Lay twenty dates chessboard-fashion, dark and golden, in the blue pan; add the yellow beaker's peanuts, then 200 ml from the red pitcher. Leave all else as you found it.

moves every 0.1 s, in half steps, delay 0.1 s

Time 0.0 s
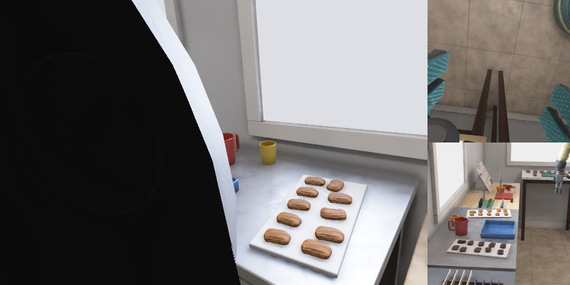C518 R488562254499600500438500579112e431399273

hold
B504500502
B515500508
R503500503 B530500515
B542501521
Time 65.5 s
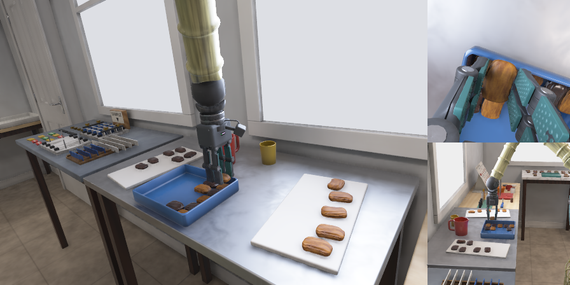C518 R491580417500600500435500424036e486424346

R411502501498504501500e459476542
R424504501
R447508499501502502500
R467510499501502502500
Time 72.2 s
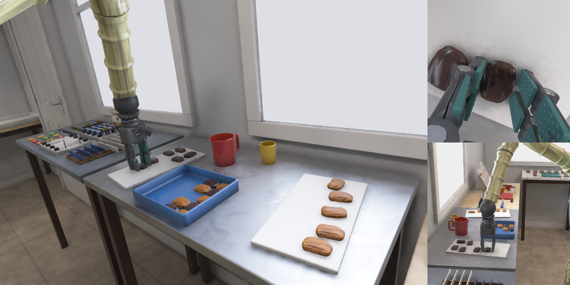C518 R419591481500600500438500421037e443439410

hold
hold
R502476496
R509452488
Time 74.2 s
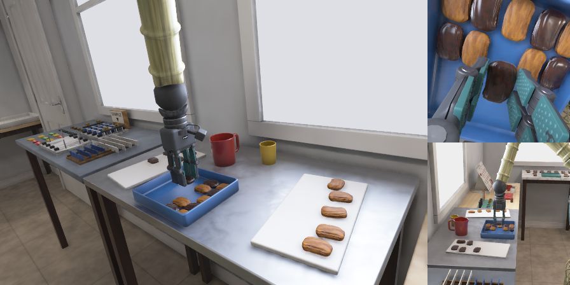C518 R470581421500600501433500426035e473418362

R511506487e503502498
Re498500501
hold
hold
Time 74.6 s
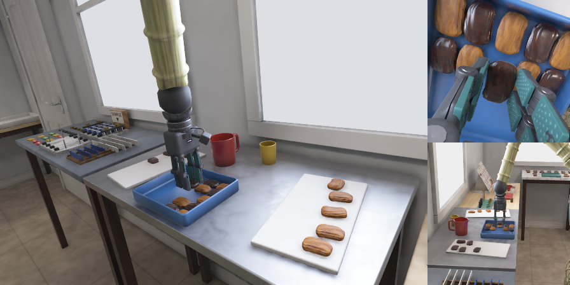C518 R472582418500600500432500427035e475419360

R500522503
R500542500
R500538500
R500520503
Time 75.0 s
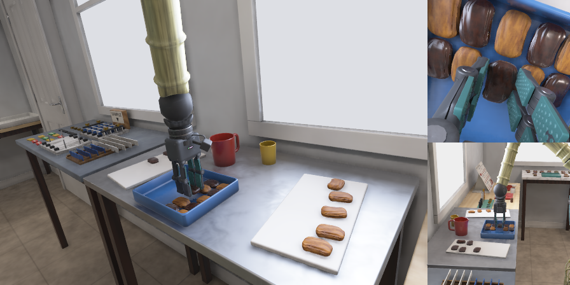C518 R472588418500600500432500427035e475421364

R497508500
R499502498500500500504
hold
hold
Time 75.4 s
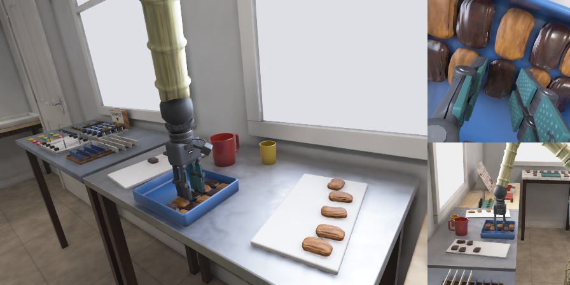C518 R472590418500600500432500427039e475423366

hold
R500466500
R503436500500504500500
R522442496500516500500
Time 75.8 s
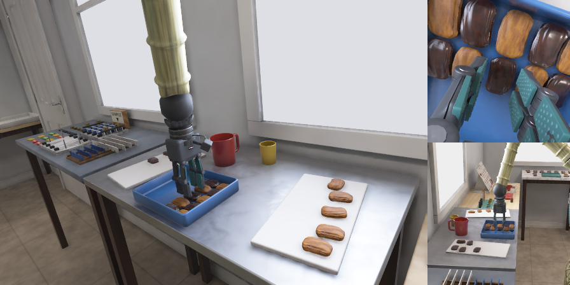C518 R472585419500600500432500427039e475421364

R547468493498530501511
R575488494498538501500
R590496494500538500500
R592498490500538500500
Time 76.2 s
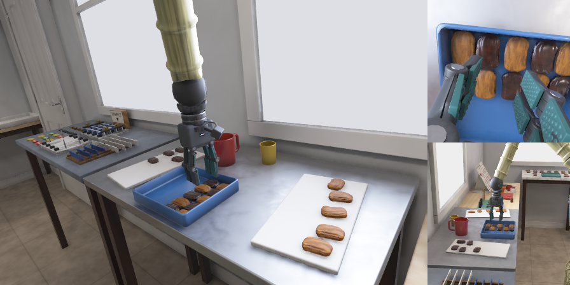C518 R484579417500600500417500444050e477418354

R592498490500538500500
R590500491500538500500
R593500491502538499500
R593500491500538497500e524520482
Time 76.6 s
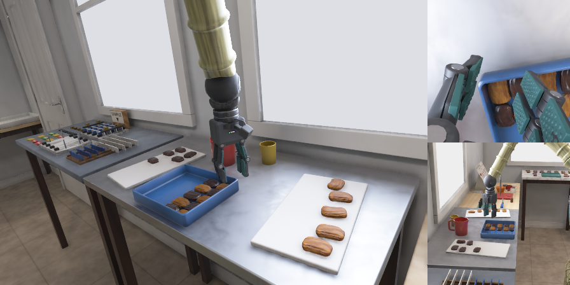C518 R504578415499600500404499471050e484422348

R592500490499538498500e525524487
R590502491500538500500
R591504493500538500500
R592504490499538498500
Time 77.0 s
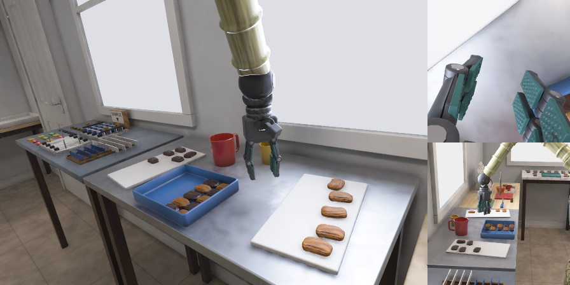C518 R525579413499600500400499500050e490428344

R590502491500538497500
R590504491502538499500
R592504490500538500500
R592506490500538500500
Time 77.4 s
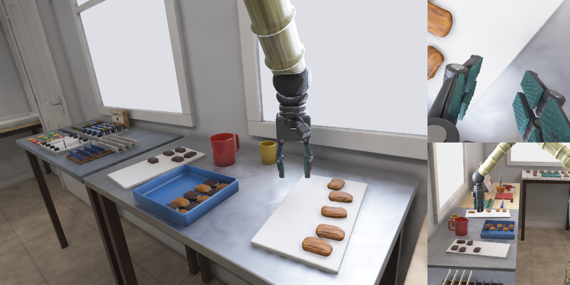C518 R545580411499600500404499529050e494434344

R588508492500538497500
R578510492500538497500
R565512494499536498500
R544516495500530500500
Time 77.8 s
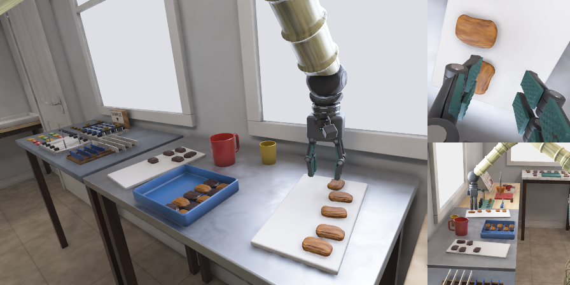C518 R564582409499600500417500555050e499443346

R523518498500524500500
R510510500500514497500
hold
hold
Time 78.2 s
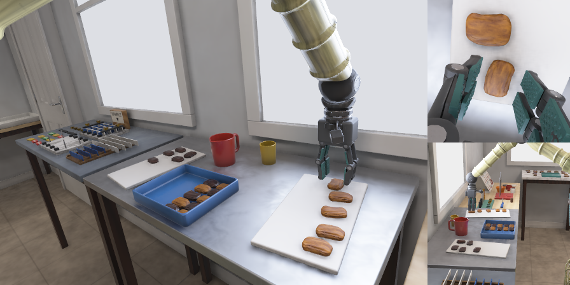C518 R569585408500600500426500567050e500448349

hold
R502510503e508512497
R505518506e510520500
R504524505e508520507
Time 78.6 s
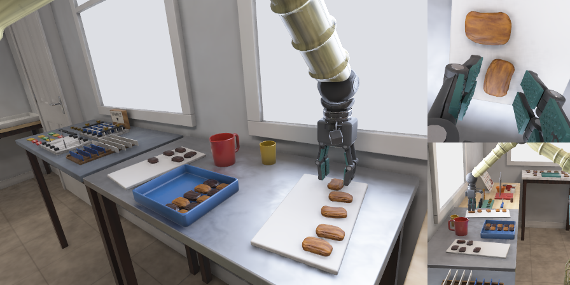C518 R569586409500600500425500567050e501448349

R501522504
R498516501
R498508501
R498502501
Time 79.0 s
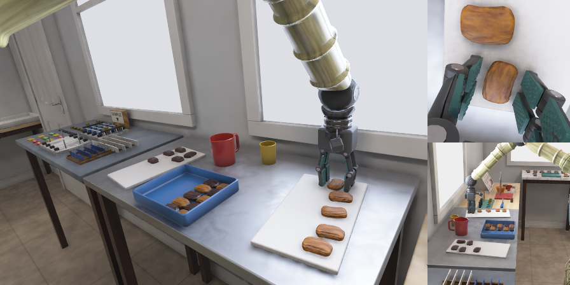C518 R570591409500600500425500567050e502452350

hold
R498500501500500500483
hold
hold
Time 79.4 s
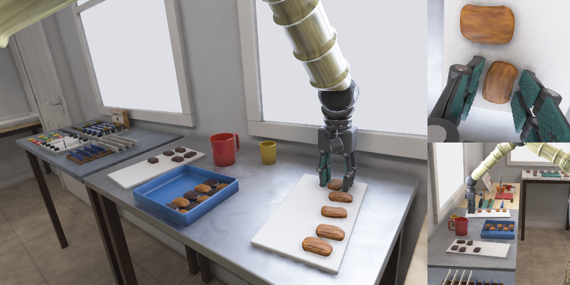C518 R570591409500600500425500567037e502452350

hold
hold
hold
R496480501
R488458504500496500500
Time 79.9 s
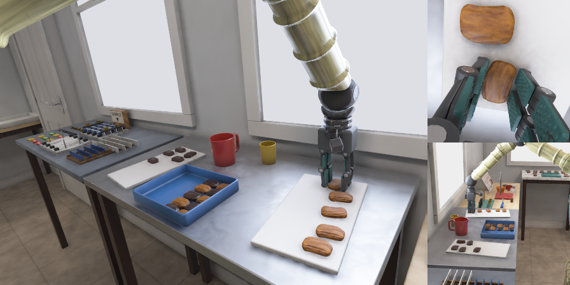C518 R570591409500600500425500567035e502452350

R464446512500484500500
R434452519500472497500
R419468525500464497500
R411484528499462498500
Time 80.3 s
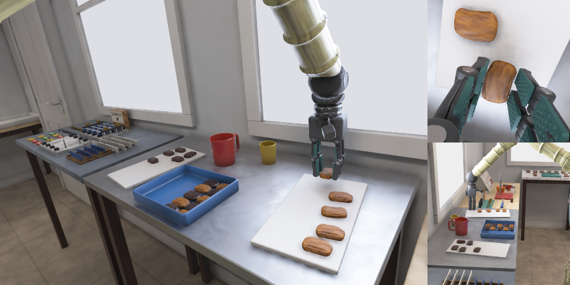C518 R562581412501600500418501558035e498443348

R411494528499462498500
R410496526499462498500
R409498527499462498500
R410498529500462497500e479476508
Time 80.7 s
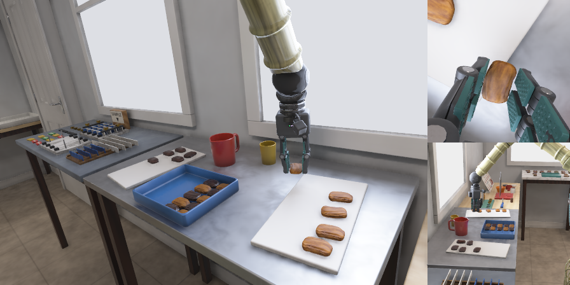C518 R543579417503600500405502532035e491434351

R409500528502462499500e480478507
R410500526500462500500e477478517
R411498528499462498500e474478522
R410500526500462497500
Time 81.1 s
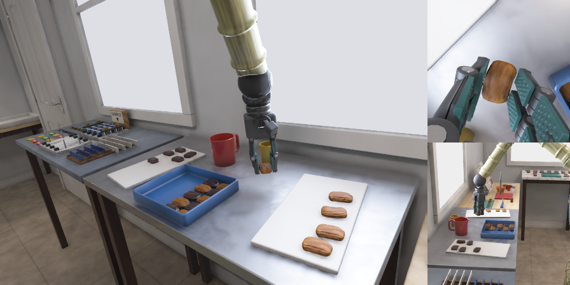C518 R523579424504600502400504503035e486428354

R407502529502462499500
R409500528499462498500
R411500528499462498500
R411500528502462499500
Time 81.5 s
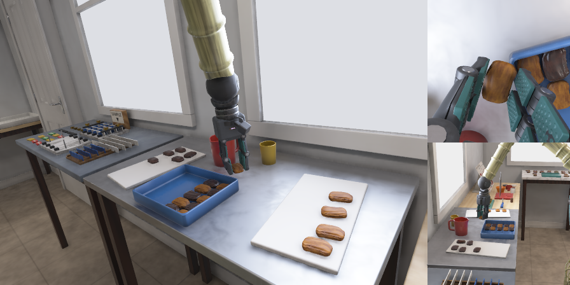C518 R503579430505600503404506474035e479424361

R410502526502462499500
R412502525499462498500
R421504524499462498500
R434504521500462497500
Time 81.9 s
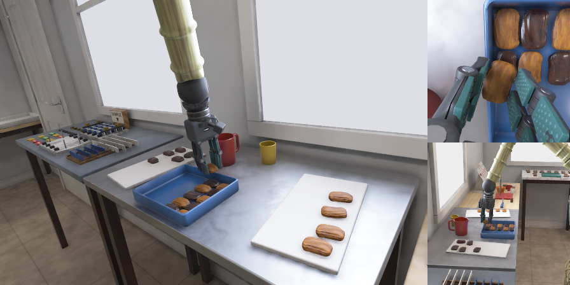C518 R484580435506600505416508447035e471420369

R452506516502468499500
R470508507500476500500
R488506504500488500500
R497502502e508506497
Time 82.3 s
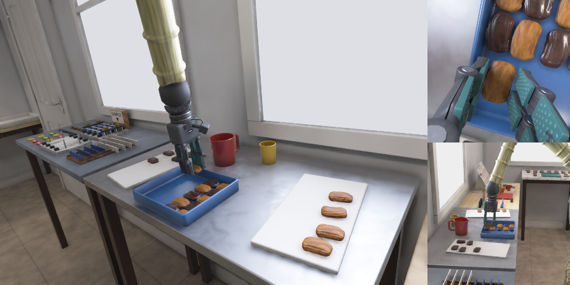C518 R473581439506600506431509428035e467420373

Re508504494
hold
hold
hold
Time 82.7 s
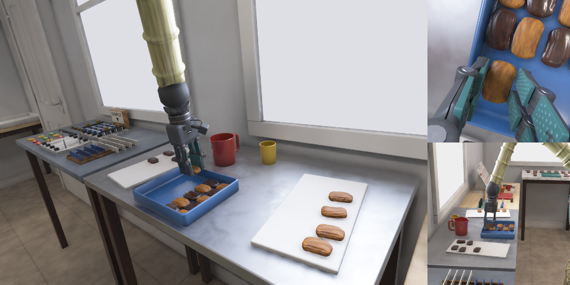C518 R472582439506600506432509427035e468421373

R500526500
R500550500
R501548502
R500530500
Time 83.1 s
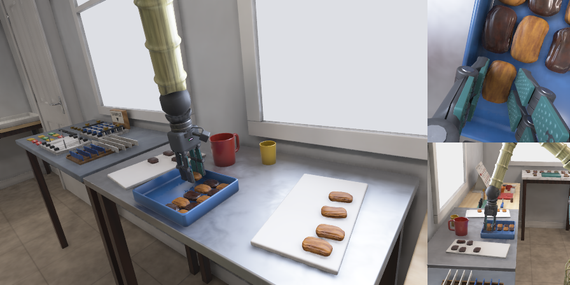C518 R472588439506600506432509427035e468424377

R499512498
R499504498500500500504
hold
hold
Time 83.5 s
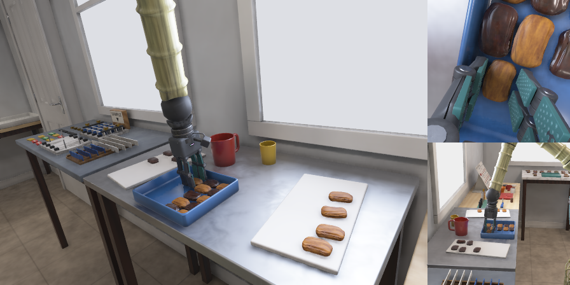C518 R473591439506600506432509427039e467426380

hold
hold
hold
hold
R500460500
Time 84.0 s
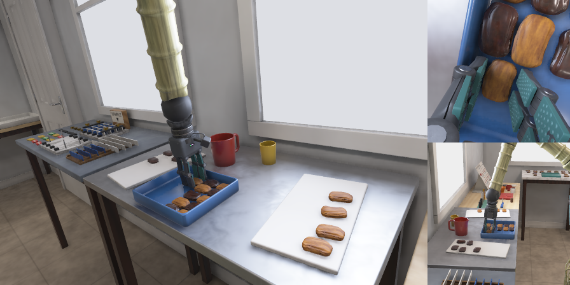C518 R472591439506600506432509427039e468426380

R495422504
R481430519500504500500
R467466539498506501511
R452490563497508502500
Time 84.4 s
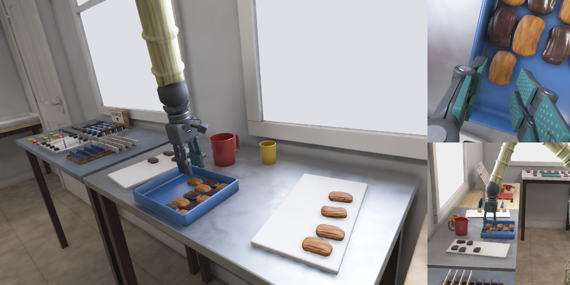C518 R471580441506600507431509428039e466420374

R441498575498510504500
R438498575498510504500e473520552
R437498573498508501500e472520550
R437500573500508503500e468522551
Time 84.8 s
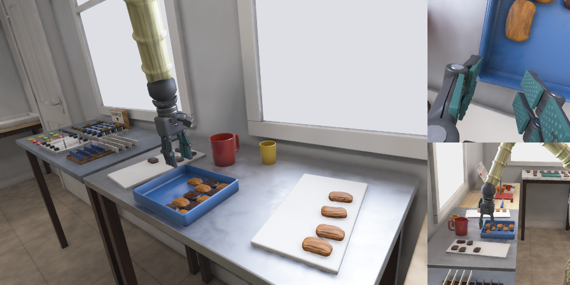C518 R459578456504600504426506433050e460422383

R437504576498510504500e465524553
R437504576500510503500e465526553
R438506575500508503500
R438508575500508503500
